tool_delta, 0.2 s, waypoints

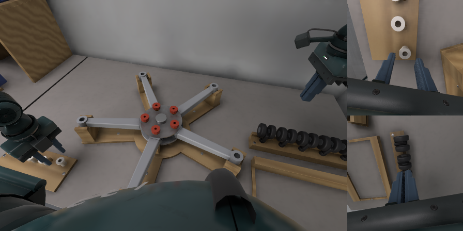R 361 296 329, -2 100 -2, 17 2 99, 3. L -368 457 235, 0 100 0, 48 0 88, 37. Base. Head 15 49. Camera 531, 0 76 66, 100 0 0

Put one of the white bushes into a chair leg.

R500500499500500500504 L501499529 B500500500
